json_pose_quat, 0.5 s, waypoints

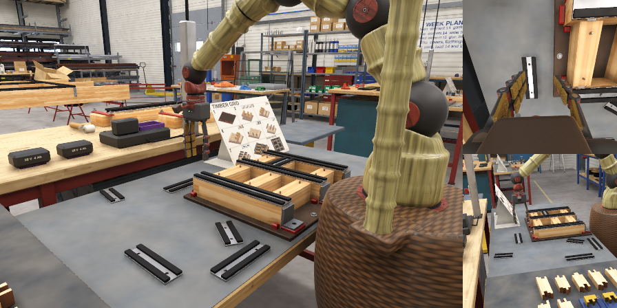R 676 154 124, -1 -1 -100, -98 -22 1, 63. Base. Camera -300 708 436, 78 -56 -27, -58 -81 0
{"arm": {"position": [0.676, 0.154, 0.124], "rotation": [0.006, 0.781, -0.625, -0.002], "gripper": 0.063}, "base": [0.000, 0.000, 0.000]}

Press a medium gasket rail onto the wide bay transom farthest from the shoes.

{"arm": {"position": [0.701, 0.198, 0.066], "rotation": [-0.001, 0.781, -0.625, -0.001]}}
